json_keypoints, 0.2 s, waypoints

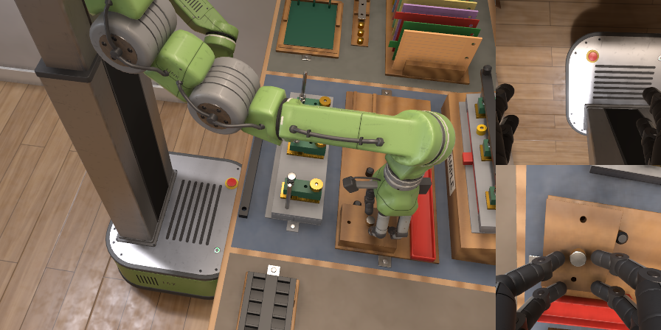R 526 -285 875, 0 0 -100, -17 98 0, 26, tips 18 -21 146, 18 21 146, -18 21 146, -18 -21 146. L 127 179 602, 0 0 -100, 0 -100 0, 126, tips 18 74 147, 18 -74 147, -18 -74 147, -18 74 147. Base. Camera 357 -750 1692, -10 55 -83, 99 17 -1
{"right": {"points": [526.7, -285.5, 994.8, 530.1, -307.9, 874.7, 522.2, -262.8, 874.8], "thumb": [18.1, -20.9, 146.4], "index": [18.4, 20.9, 146.4], "middle": [-18.4, 20.9, 146.3], "ring": [-18.4, -20.9, 146.2]}, "left": {"points": [126.9, 179.2, 722.5, 126.7, 106.2, 602.4, 126.7, 252.3, 602.5], "thumb": [18.4, 74.0, 146.6], "index": [18.4, -74.1, 146.5], "middle": [-18.4, -74.1, 146.5], "ring": [-18.4, 74.1, 146.5]}, "base": [0.0, 0.0, 0.000]}

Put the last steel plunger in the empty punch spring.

{"right": {"points": [526.5, -285.5, 993.4, 529.9, -306.8, 873.4, 522.4, -263.9, 873.4], "thumb": [18.1, -18.9, 146.4], "index": [18.4, 18.9, 146.4], "middle": [-18.4, 18.9, 146.3], "ring": [-18.4, -18.9, 146.2]}, "left": {"points": [126.8, 179.3, 722.5, 126.8, 106.2, 602.5, 126.7, 252.3, 602.4]}}
